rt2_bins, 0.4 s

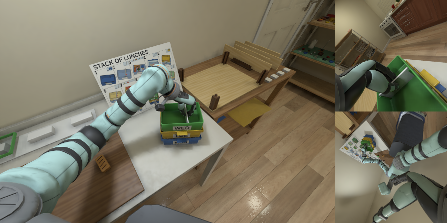R 139 -453 630, 38 83 41, -28 53 -80, 81, tips 13 -10 103, 18 89 104, 3 90 105. L 497 61 151, 4 -4 -100, -36 93 -5, 2, tips 14 -30 105, 21 -45 106, 6 -46 106. Base. Head 16 42. Camera 135 21 570, 63 21 -75, 28 -96 -4

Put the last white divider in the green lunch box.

0 128 128 128 128 128 128 0 128 128 128 128 128 128 128 128 128 128 128 128 128 128 128 205 128 133 128 128 121 128 128 122 128 128 128 128 128 128
